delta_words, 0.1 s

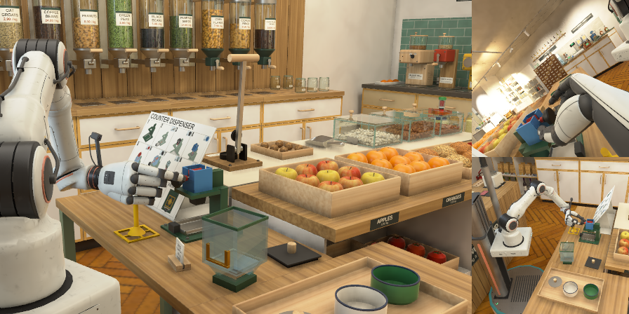R -159 352 1276, 94 18 30, 33 -23 -91, 41, tips 21 23 176, 22 109 178, 8 62 105, -14 57 93, -30 56 85. Base. Camera 515, 0 23 97, 100 -1 0

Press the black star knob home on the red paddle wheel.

R right 1 close 1t500500500i500500500m500500499r500500500l500500499 B500500500
